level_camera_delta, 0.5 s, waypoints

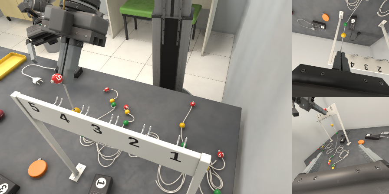R -314 364 535, 39 25 -89, -92 18 -36, 110. L -163 251 282, -28 75 -60, 90 0 -43, 2. Camera 582, -3 74 67, 100 4 0

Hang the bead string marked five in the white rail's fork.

R500499500500500500500 L497504490500499500498
